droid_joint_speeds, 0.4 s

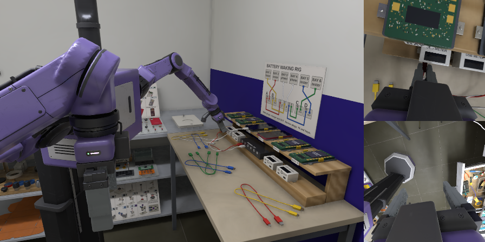R joints 136 106 75 142 -3 -159 86, 279 -359 315, 0 0 -100, 42 -91 0, 94. L joints 143 65 -27 72 -4 -22 -29, 417 734 68, 41 20 -89, 45 -89 0, 12. Torso joints 772. Base. Camera 479 -655 556, -22 93 -30, 97 22 -1

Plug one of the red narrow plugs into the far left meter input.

[0.00, 0.01, 0.01, 0.00, 0.01, -0.01, 0.00, 0.00, 0.01, 0.00, -0.02, 0.00, 0.00, 0.00, 0.00, 0.72, 0.000, 0.000, 0.000, 0.000]
